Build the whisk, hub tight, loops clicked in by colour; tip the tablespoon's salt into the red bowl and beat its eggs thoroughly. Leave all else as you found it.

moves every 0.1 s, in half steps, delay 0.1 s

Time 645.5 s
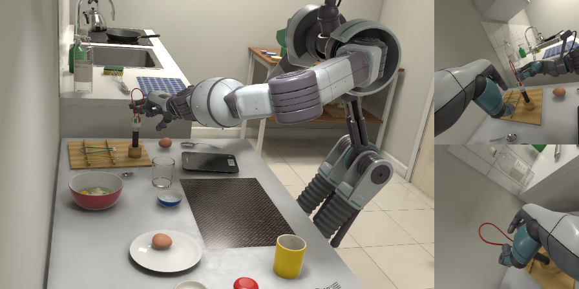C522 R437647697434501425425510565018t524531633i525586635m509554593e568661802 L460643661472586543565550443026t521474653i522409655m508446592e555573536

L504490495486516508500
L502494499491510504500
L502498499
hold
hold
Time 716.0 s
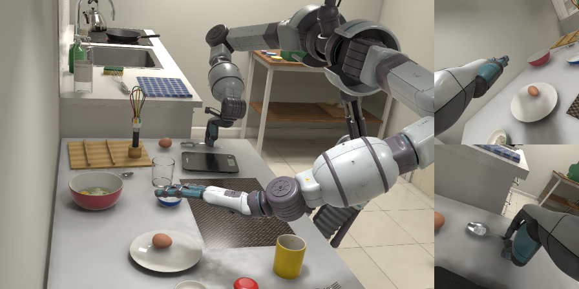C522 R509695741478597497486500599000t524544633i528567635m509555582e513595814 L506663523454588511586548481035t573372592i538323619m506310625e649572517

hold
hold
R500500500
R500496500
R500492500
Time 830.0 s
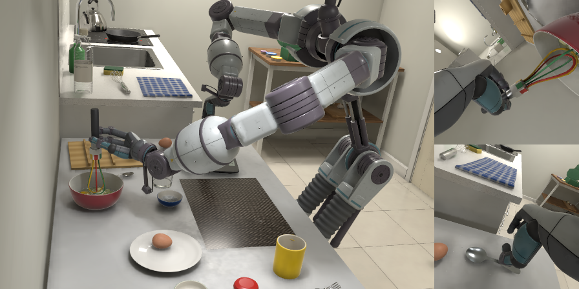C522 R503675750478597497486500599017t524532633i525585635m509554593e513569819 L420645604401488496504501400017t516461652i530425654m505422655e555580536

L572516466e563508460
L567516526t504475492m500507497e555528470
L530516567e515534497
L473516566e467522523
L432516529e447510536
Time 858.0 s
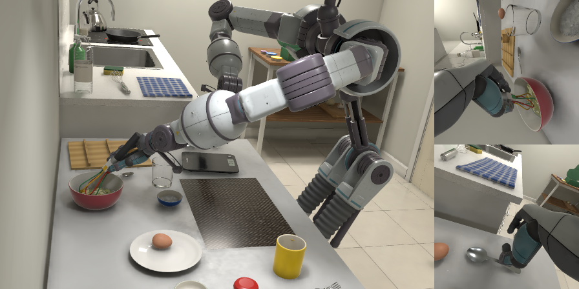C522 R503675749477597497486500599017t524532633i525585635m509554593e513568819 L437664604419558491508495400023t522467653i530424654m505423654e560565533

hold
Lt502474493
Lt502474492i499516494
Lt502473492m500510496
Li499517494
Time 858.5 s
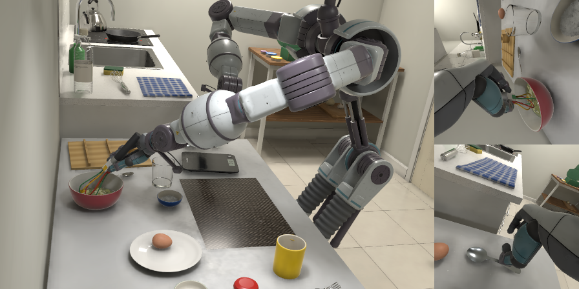C522 R503675749477597497486500599017t524532633i525585635m509554593e513568819 L437664604419558491508495400023t522468653i531425654m506424655e560565533

Lt503472491m501511495
Lt503471491i498517493
Lm501511495
Lt503470491i499518493
Lt503469490
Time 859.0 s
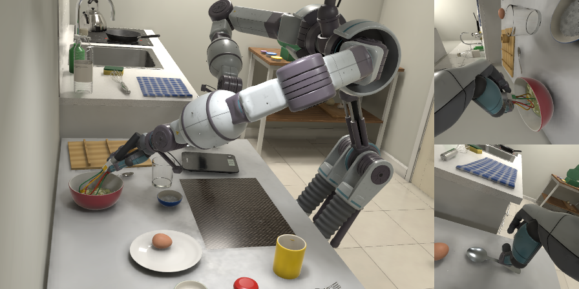C522 R503675749477597497486500599017t524532633i525585635m509554593e513568819 L437664604419558491508495400023t522468653i530425654m506424654e560565533

hold
Lt503468490i498519493m500512495
hold
hold
hold
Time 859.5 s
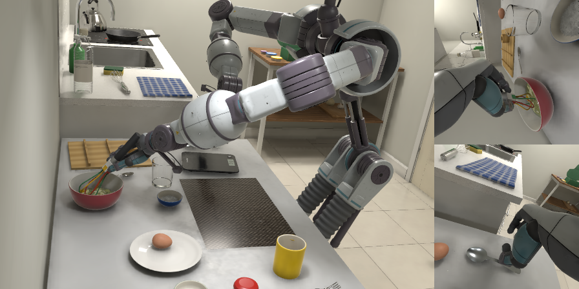C522 R503675749477597497486500599017t524532633i525585635m509554593e513568819 L437664604419558491508495400022t522467653i530425654m505424654e560565533

hold
hold
hold
hold
hold
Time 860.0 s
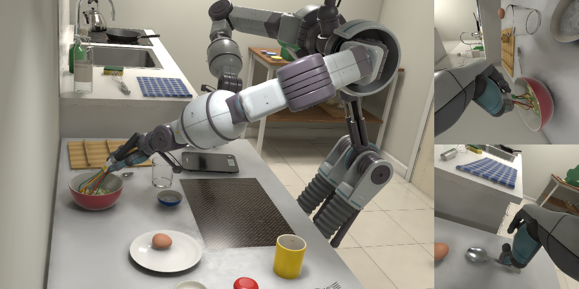C522 R503675749477597497486500599017t524532633i525585635m509554593e513568819 L437664604419558491508495400022t522467653i529425654m505424655e560565533

hold
hold
hold
hold
hold
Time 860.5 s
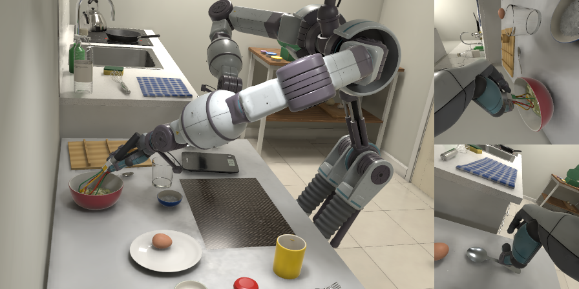C522 R503675749477597497486500599017t524532633i525585635m509554593e513568819 L437664604419558491508495400022t522467653i529425654m505424655e560565533

hold
hold
hold
hold
hold
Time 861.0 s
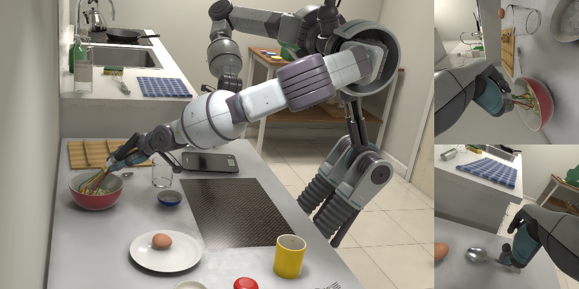C522 R503675749477597497486500599017t524532633i525585635m509554593e513568819 L437664604419558491508495400022t522467653i529425654m505424655e560565533

Lt502469489i500520492m502513494
hold
hold
hold
hold
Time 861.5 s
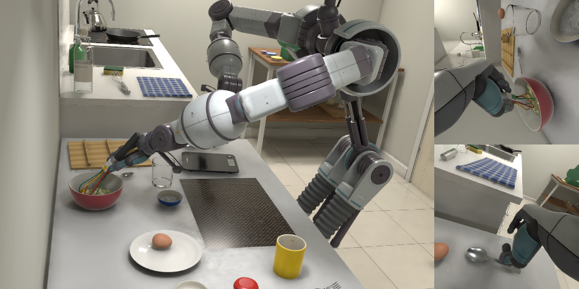C522 R503675749477597497486500599017t524532633i525585635m509554593e513568819 L437664604419558491508495400022t522467653i531426654m506423655e560565533

L501496504502498499500e513528491
L503492505502496496500e536562479
L505492507503494493500e544582479
L501488504501488492500e532572487
L499490506501482492500e521562495
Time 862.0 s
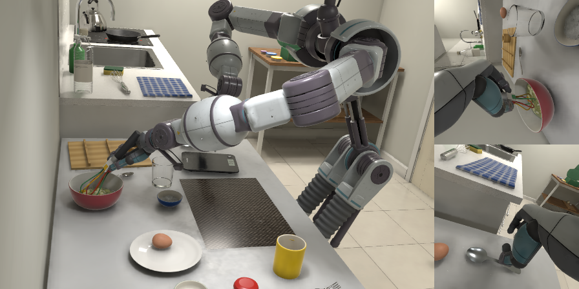C522 R503675749477597497486500599017t524532633i525585635m509554593e513568819 L437663605421561489510496401022t521467653i531426654m506423655e565575530

L496488508502476489500e517566500
L494484512504472485500e509564509
L493486515506470481500
L492484513507468483500
L494490512506472484500
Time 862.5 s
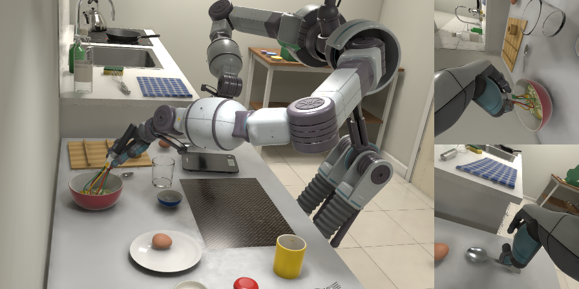C522 R503675749477597497486500599017t524532633i525585635m509554593e513568819 L437659606433570475531496405022t521467653i531426654m506423655e567590531

L495490511503478488500
L500494500501486492500
L505498489
L514500492
L525502507
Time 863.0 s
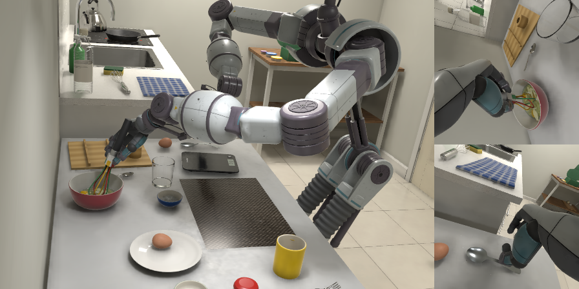C522 R503675749477597497486500599017t524532633i525585635m509554593e513568819 L436658607445577467546495411022t521467653i531426654m506423655e564592533

L515500528
L496500542
L467500533
L447500508t505468490i498518493
L453498472
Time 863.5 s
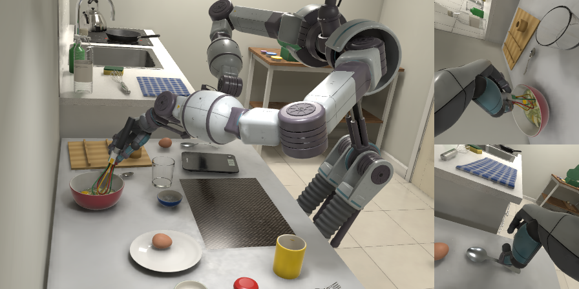C522 R503675749477597497486500599017t524532633i525585635m509554593e513568819 L437658613445577467546495411022t520467653i531426654m506423655e562594535

L480500445
L517498441e535484473
L550498460e549486465
L560498499e540496474
L552500534
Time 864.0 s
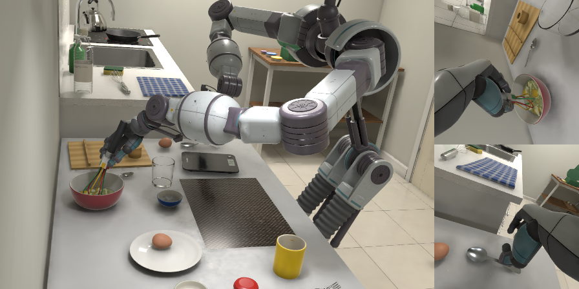C522 R503675749477597497486500599017t524532633i525585635m509554593e513568819 L435658603445577467546495411022t521468653i529426654m506424654e565591532

L519500558
L483502562
L451500538
L438500503
L451498466
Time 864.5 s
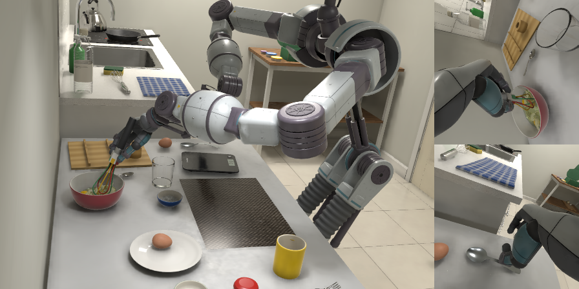C522 R503675749477597497486500599017t524532633i525585635m509554593e513569819 L437658614445577467546495411022t521468653i529426654m506424654e562594535

L480498441e509480489
L519500440e535482473
L550498460e550488467
L562500500
L552498534
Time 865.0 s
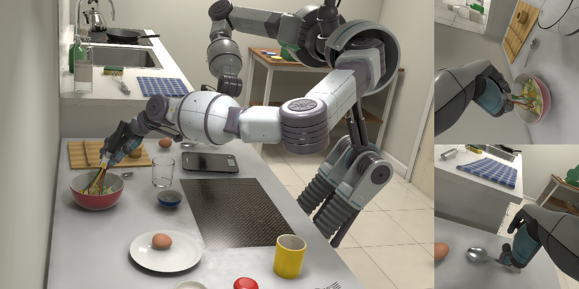C522 R503675749477597497486500599017t524532633i525585635m509554593e513568819 L435659603445577467546495411022t521468653i529426654m506424654e565591532

L519500558
L481502563
L451500538
L438500503
L453498465
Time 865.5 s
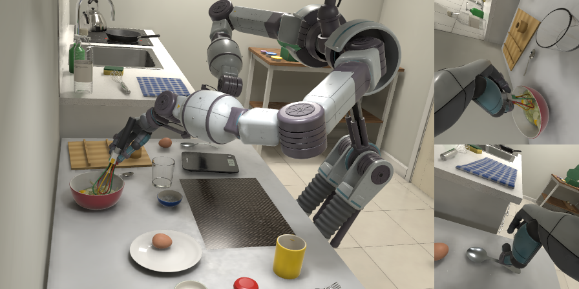C522 R503675749477597497486500599017t524532633i525585635m509554593e513568819 L437659614445577467546495411022t521468653i529426654m506424654e562595535

L481498442e509478489
L519500440
L549498458
L560500499
L550498536
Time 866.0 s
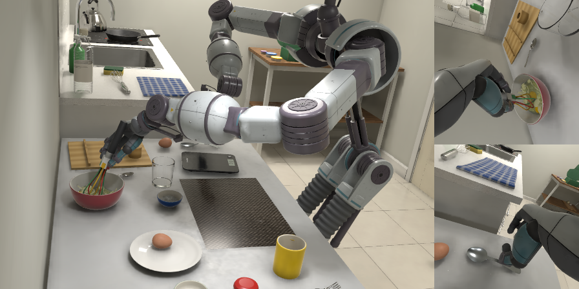C522 R503675749477597497486500599017t524532633i525585635m509554593e513568819 L435659602445577467546495411022t522468653i529426654m506424654e565591532

L517500559
L483502562
L454500538e449504532
L439500504e455492527
L451498486e472490515
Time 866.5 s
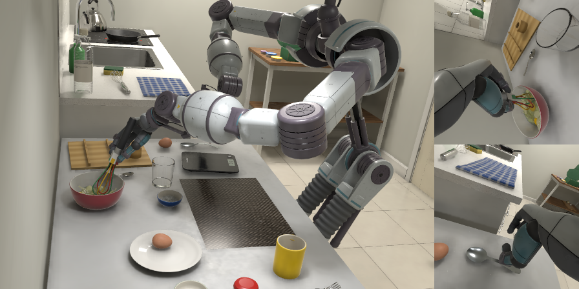C522 R503675749477597497486500599017t524532633i525585635m509554593e513568819 L437659614445577467546495411022t522468653i529426654m506424654e562594535

L479498491
hold
hold
L500498500
hold
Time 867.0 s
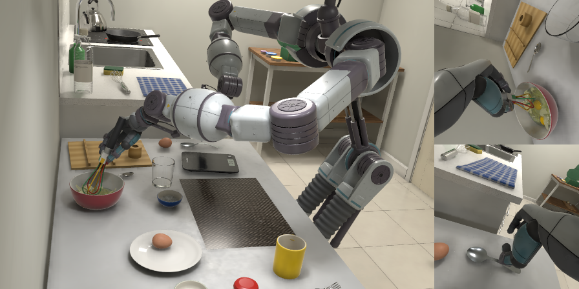C522 R503675749477597497486500599017t524532633i525585635m509554593e513568819 L431658612445577467546495411022t522468653i529426654m506424654e558593537

hold
hold
hold
hold
hold
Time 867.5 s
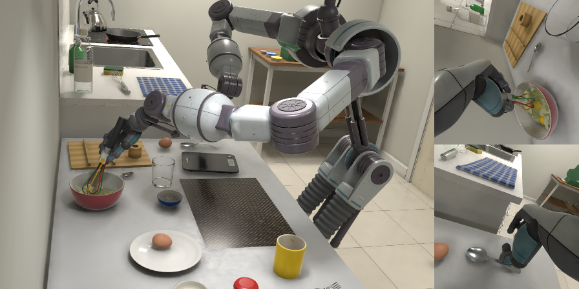C522 R503675749477597497486500599017t524532633i525585635m509554593e513568819 L431658612445577467546495411022t522468653i529426654m506424654e558593537

hold
hold
hold
hold
hold
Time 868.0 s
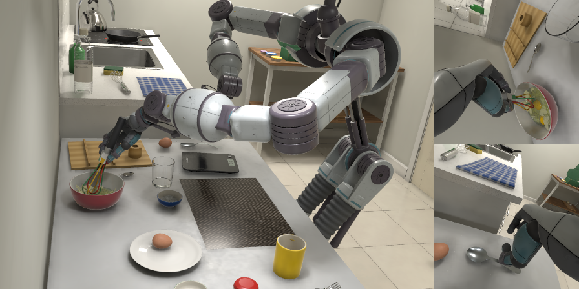C522 R503675749477597497486500599017t524532633i525585635m509554593e513568819 L431658612445577467546495411022t522468653i529426654m506424654e558593537

hold
hold
hold
hold
hold
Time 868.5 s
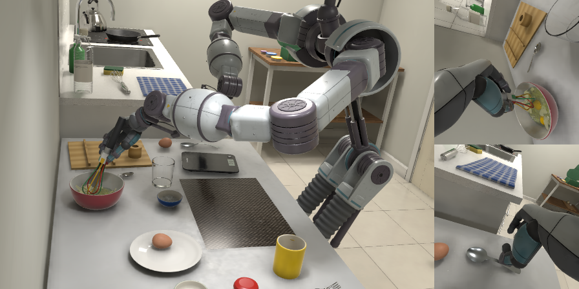C522 R503675749477597497486500599017t524532633i525585635m509554593e513568819 L431658612445577467546495411022t522468653i529426654m506424654e558593537

Lt502468490i500518494m500513494
hold
hold
hold
hold
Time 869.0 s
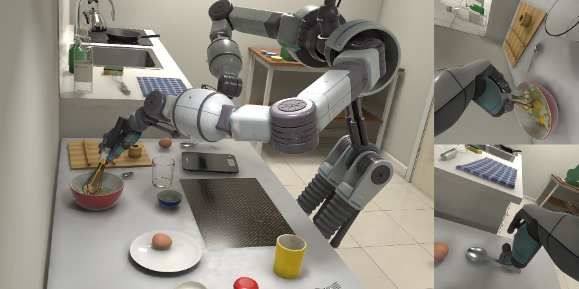C522 R503675749477597497486500599017t524532633i525585635m509554593e513568819 L431658612445577467546495411022t521467653i530426655m505424654e558593537

hold
hold
hold
hold
hold
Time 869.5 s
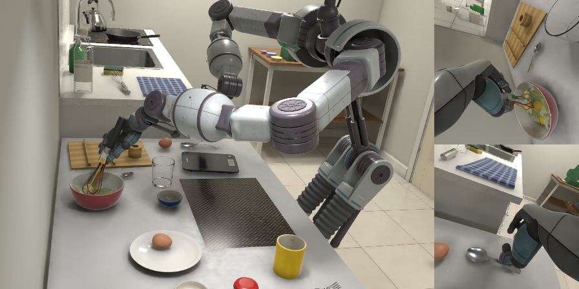C522 R503675749477597497486500599017t524532633i525585635m509554593e513568819 L431658612445577467546495411022t521467653i530426655m505424654e558593537

hold
L501500494
L505500462
L517498431
L554498444
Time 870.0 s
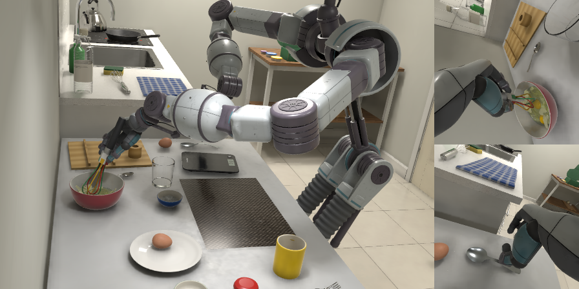C522 R503675749477597497486500599017t524532633i525585635m509554593e513568819 L431658609445577467546495411022t521467653i530426655m505424654e559593536

L583500492
L558500554e514512495
L504500588e461518528
L441500565e431512544
L409504511e437498540
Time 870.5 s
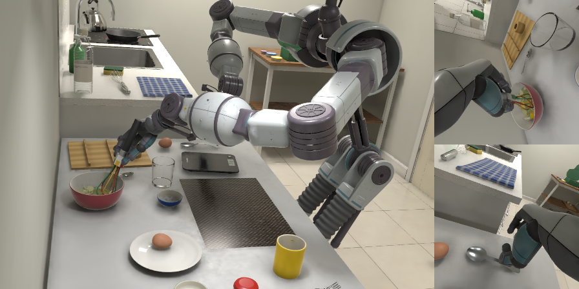C522 R503674749477597497486500599017t524532633i525585635m509554593e513568819 L442658611444576467546496411022t521467653i530426655m505424654e566594533

L437500442e482480506
L495496407e533474471
L560498433e568486454
L591496489e566502462
L562500559e518518494
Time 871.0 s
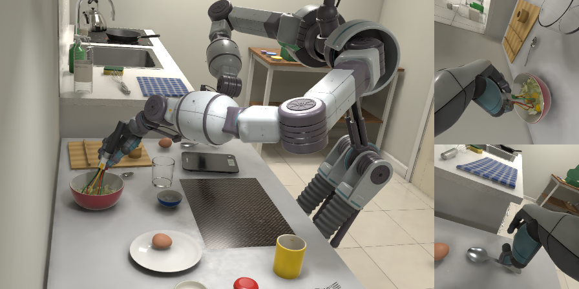C522 R502675749477597497486500599017t524532633i525585635m509554593e513568819 L435658602445577467546495411022t521467653i530426655m505424654e565591532

L504500591e462526530
L439502566e429514546
L408502509e435496539
L439500443e482482506
L495496407e535476473
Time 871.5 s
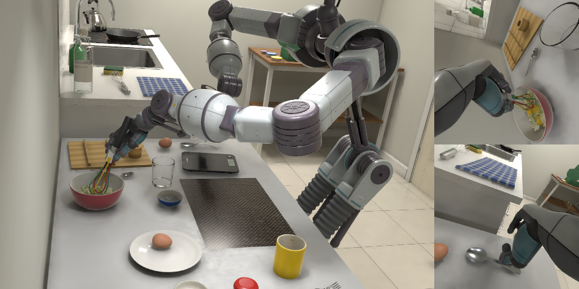C522 R502675749478597497486500599017t524532633i525585635m509554593e513569819 L433659614445577467546494411022t521467653i530426655m505424654e559594537

L560496433e566486455
L591496489e566500462
L562502559e518518494
L501496590e461522528
L442504566e429516546
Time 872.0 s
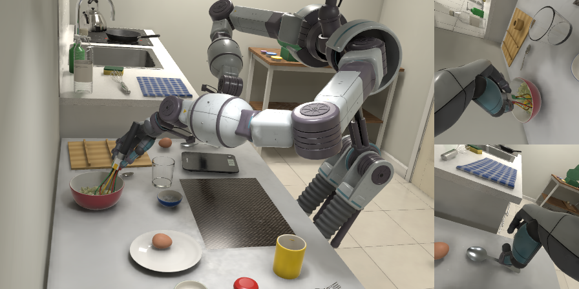C522 R503674749477597497486500599017t524532633i525585635m509554593e513568819 L443658606444576467546496411022t521467653i530426655m505424654e569592530

L411502510e437498540
L438496444e483480507
L496498409e532476472
L560498433e566486455
L589494490t504468490i499517493e565500461
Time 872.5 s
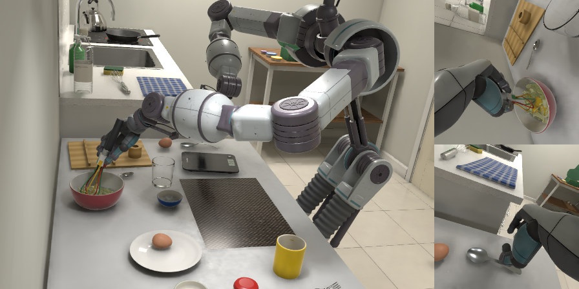C522 R502675749478597497486500599017t524532633i525585635m509554593e513568819 L431659605446577467546494411022t521467653i530426655m505424654e561591535

L561498557e518516494
L505504590e464528528
L440502567e431514544
L409504511e435498539
L438498441e482480506
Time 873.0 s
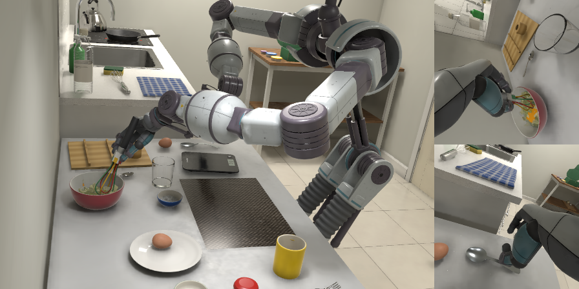C522 R503675749477597497486500599017t524532633i525585635m509554593e513568819 L438658615445577467546495411022t521467653i530426654m505424654e562594535

L495494407e535474473
L560496433e566486455
L592498491e566502462
L562502559e518520494
L502496592e462526530
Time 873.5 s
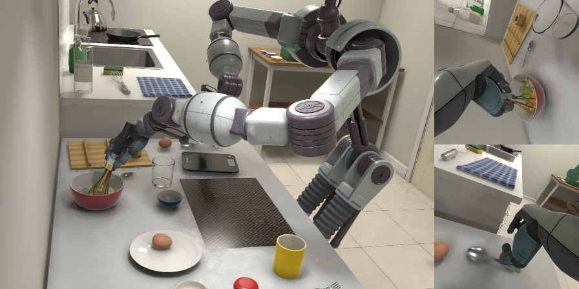C522 R503675749477597497486500599017t524532633i525585635m509554593e513569819 L441659602445577467546495411022t521467653i530426654m505424654e569591530

L440502567e429514546
L409502511e436496538
L438500441e483480504
L496500409e535478473
L560494433e568486454
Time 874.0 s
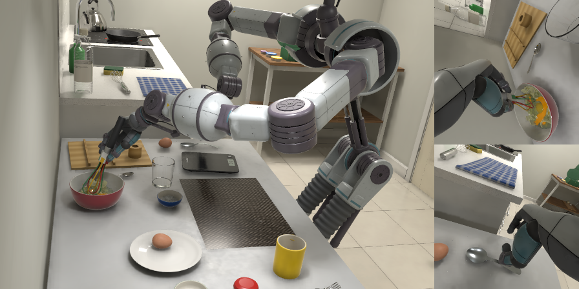C522 R502675749478597497486500599017t524532633i525585635m509554593e513569819 L430659611446577467546494411022t521467653i530426654m505424654e558593537

L592496491e566500462
L563502558e518518494
L505498590e463522527
L445504561e434514542
L417502511e441498537
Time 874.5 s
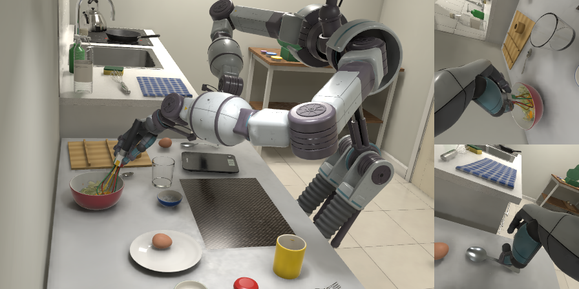C522 R503675749477597497486500599017t524532633i525585635m509554593e513568819 L443658611444576468546496411022t521467653i530426654m505424654e566594532

L437496484500498500500e465490520
hold
L502498496
L500494500
hold
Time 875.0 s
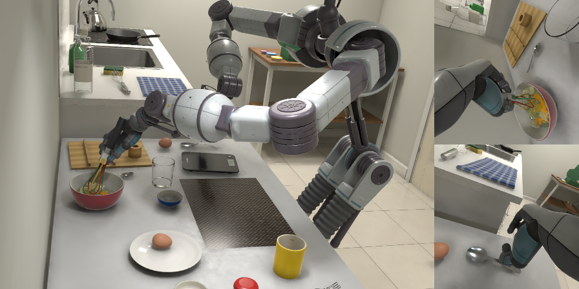C522 R503675749477597497486500599017t524532633i525585635m509554593e513569819 L431658612445577467547495412022t521467653i530426654m505424654e558593537

hold
hold
Lm502514493
hold
hold
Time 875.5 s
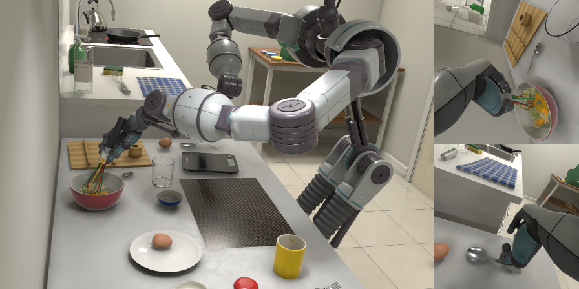C522 R503675749477597497486500599017t524532633i525585635m509554593e513569819 L431658612445577467546495412022t521467653i531426654m505424654e558593537

hold
hold
hold
hold
hold
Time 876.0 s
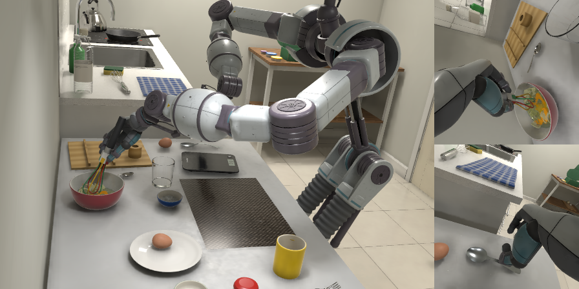C522 R503675749477597497486500599017t524532633i525585635m509554593e513569819 L431658612445577467546495412022t521467653i531426654m506424654e558593537

hold
hold
hold
hold
hold
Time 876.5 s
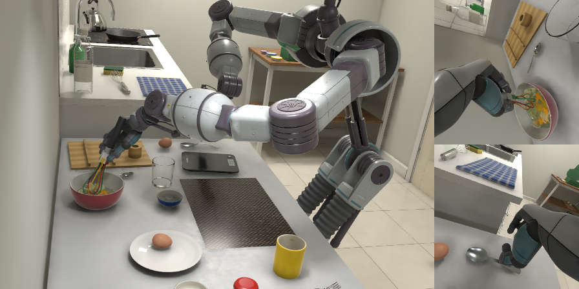C522 R503675749477597497486500599017t524532633i525585635m509554593e513569819 L431658612445577467546495412022t521467653i531426654m506424654e558593537

hold
hold
hold
hold
hold
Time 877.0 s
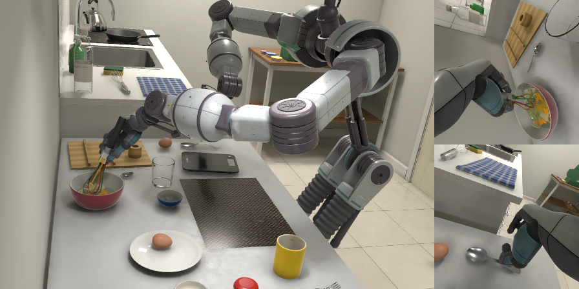C522 R503675749477597497486500599017t524532633i525585635m509554593e513569819 L431658612445577467546495412022t521467653i531426654m506424654e558593537

hold
hold
hold
Lt505468489
hold
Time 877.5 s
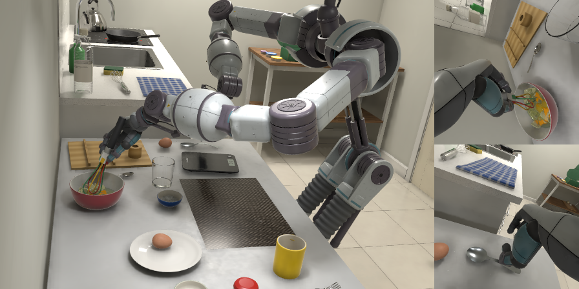C522 R503675749477597497486500599017t524532633i525585635m509554593e513569819 L431658612445577467546495412022t521467653i531426654m506424654e558593537

L501498470
L503498432
L530498439
L568500488
L570500550
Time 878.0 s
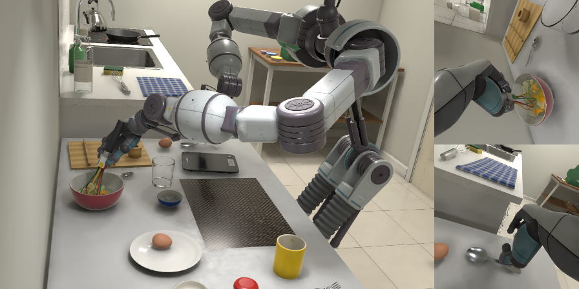C522 R502675749477597497486500599017t524532633i525585635m509554593e513569819 L433658603445577467547495412022t523467653i531426654m506424654e563591533

L541498591e484520516
L486500569
L435500509
L432504436
L463498394
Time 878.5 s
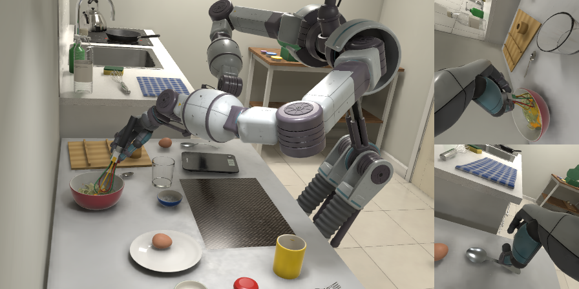C522 R503675750477597497486500599017t524532633i525585635m509554593e513568819 L437658615445577466546495412022t523467653i531426654m506424654e561594536

L517498414
L559496483t502469489
L556498561e512512496
L523500611e465524527
L476502593
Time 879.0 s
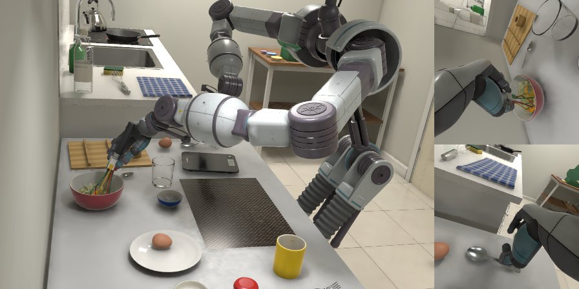C522 R503675749477597497486500599017t524532633i525585635m509554593e513568819 L440658604445577467546495412022t523467653i531426654m506424654e568592531

L444504532
L453498448
L491496391
L534496400
L562498456e561486461
